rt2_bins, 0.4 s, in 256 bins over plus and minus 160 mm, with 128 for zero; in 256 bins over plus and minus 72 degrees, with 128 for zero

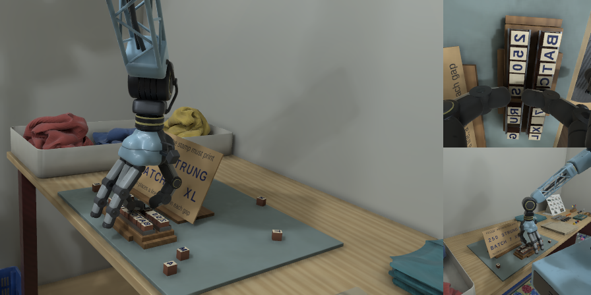R 544 10 54, 0 -1 -100, -97 -25 0, 13, tips 0 -20 158, 30 100 174, 0 16 160, -30 100 174. Base. Camera 288 -922 443, 40 88 -25, 92 -39 8

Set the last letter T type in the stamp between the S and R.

0 148 107 141 128 128 122 221 128 127 128 128 143 119 128 132 128 128 142 120 128 128 128
